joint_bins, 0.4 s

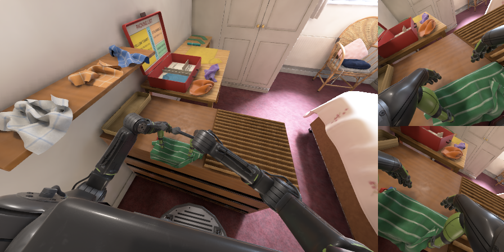R joints 38 8 -63 106 11 -94 78, 424 67 761, -6 24 -97, 99 -10 -8, 92, tips 15 -7 124, 21 100 126, 4 100 125, -13 101 122, -28 100 105. L joints 10 28 -9 117 35 -85 22, 440 208 760, -11 -22 -97, -99 10 9, 92, tips 15 7 124, 21 -101 125, 4 -100 125, -13 -100 122, -28 -100 105. Torso joints 344. Base. Head 12 50. Camera 97 17 1309, 63 13 -77, 21 -98 0

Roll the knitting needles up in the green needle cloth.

123 129 126 121 125 137 128 246 128 128 128 128 128 128 128 128 128 128 128 128 128 128 128 124 127 125 121 125 136 125 246 128 128 128 128 128 128 128 128 128 128 128 128 128 126 127 128 128 128 128 128 128
